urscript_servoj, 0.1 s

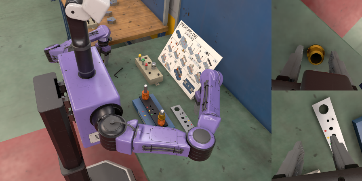R joints 90 36 90 91 -56 -109 13, 540 -139 153, 0 0 -100, -97 23 0, 52. L joints 131 132 50 109 -67 -130 -115, 231 561 30, -18 -11 -98, -53 85 0, 52. Torso joints 812. Base. Camera -37 -735 1077, 26 65 -71, 93 -37 -1
servoj([1.5625, 0.6347, 1.5679, 1.5859, -0.9715, -1.9013, 0.2259]) # right
rq_move(115) # right
servoj([2.2941, 2.3076, 0.8656, 1.9028, -1.1607, -2.2729, -2.0012]) # left
rq_move(114) # left
set_torso([0.812])
set_base([0.000, 0.000, 0.0000])

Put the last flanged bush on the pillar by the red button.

servoj([2.3035, 2.3194, 0.8513, 1.9059, -1.1913, -2.2600, -2.0187]) # left
set_base([0.000, 0.000, 0.0003])
